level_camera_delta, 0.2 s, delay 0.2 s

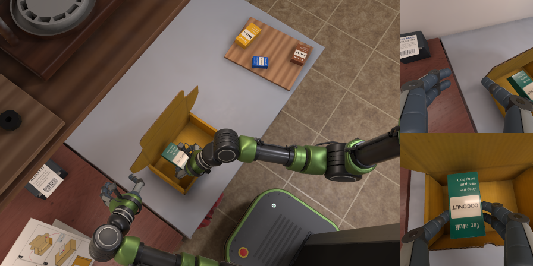R -49 1152 283, -38 88 27, 58 0 81, 51, tips 0 -35 145, 12 33 147, -12 34 147. L -240 1067 191, -31 69 66, 90 -1 44, 55, tips 0 37 145, 12 -36 147, -12 -36 146. Base. Camera 1994, 0 95 31, 100 0 0

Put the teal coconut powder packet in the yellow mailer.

R501564500500500500486t500501500i500499500m500499500 L500500500500500500501t500500500i500500500m500500501 B500500500
